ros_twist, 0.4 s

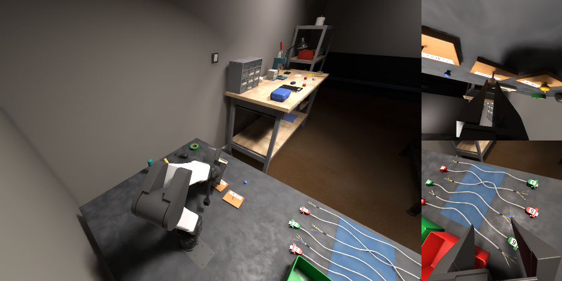R 313 -339 107, 58 37 -73, 55 -84 2, 75. L 330 385 38, 68 16 -72, -24 97 -1, 17. Camera -94 58 663, 62 54 -58, 66 -75 0

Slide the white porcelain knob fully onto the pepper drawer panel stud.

right_twist: {linear: {x: 0.000, y: 0.000, z: 0.000}, angular: {x: 0.00, y: 0.00, z: 0.00}}
right_gripper: {position: 0.075}
left_twist: {linear: {x: -0.004, y: -0.002, z: -0.028}, angular: {x: 0.00, y: 0.01, z: 0.00}}
left_gripper: {position: 0.013}
